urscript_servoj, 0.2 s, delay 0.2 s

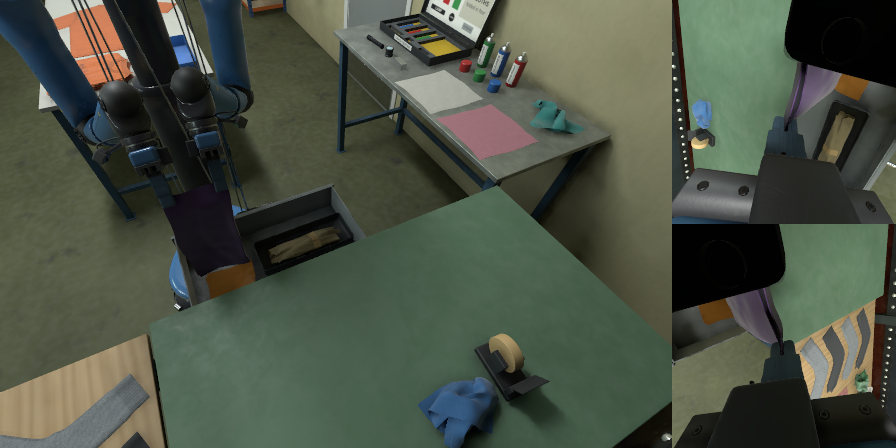R joints -29 2 130 -13 -100 -67, 475 -57 416, 55 5 -84, 84 -3 55, 3. L joints -28 2 130 -13 -101 -67, 474 63 417, 55 -4 -84, -84 -3 -55, 3. Torso joints 800. Base. Camera 1115 55 1007, -56 27 -78, 42 91 2
servoj([-0.4985, 0.0307, 2.2669, -0.2279, -1.7503, -1.1635]) # right
rq_move(248) # right
servoj([-0.4883, 0.0272, 2.2754, -0.2298, -1.7590, -1.1697]) # left
rq_move(248) # left
set_torso([0.800])
set_base([0.000, 0.000, 0.0000])

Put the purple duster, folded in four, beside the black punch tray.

servoj([-0.5355, -0.0720, 2.2684, -0.2258, -1.6863, -1.1071]) # right
rq_move(255) # right
servoj([-0.5221, -0.0784, 2.2781, -0.2297, -1.6900, -1.1146]) # left
rq_move(254) # left
set_base([0.000, 0.000, -0.0001])
